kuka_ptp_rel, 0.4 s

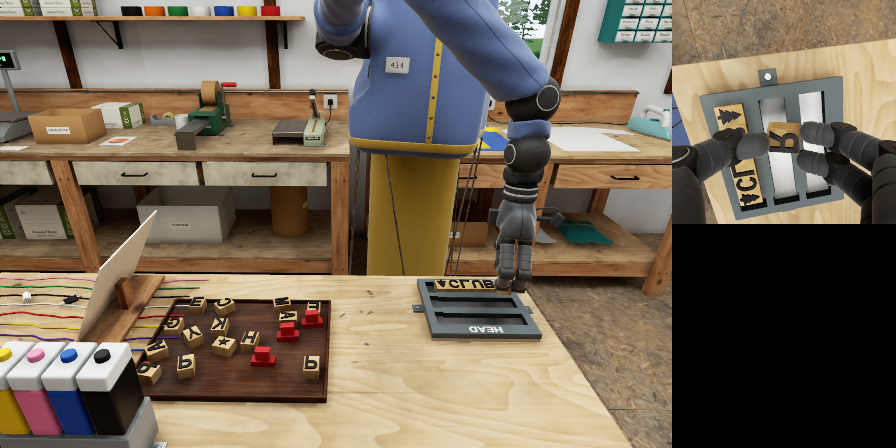R joints 114 -14 -127 104 -46 7 -158, 596 247 76, 10 1 -99, 99 5 10, 26, tips 0 -25 159, 15 24 160, -15 23 160. Torso joints 721. Base. Camera 1360 93 554, -87 -23 -44, -25 97 0

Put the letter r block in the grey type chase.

PTP_REL {A1 -1.86, A2 -1.27, A3 0.11, A4 -0.70, A5 -0.48, A6 -2.18, A7 -8.16}
GRIP(11.0)
SET_torso({t1 -0.9})
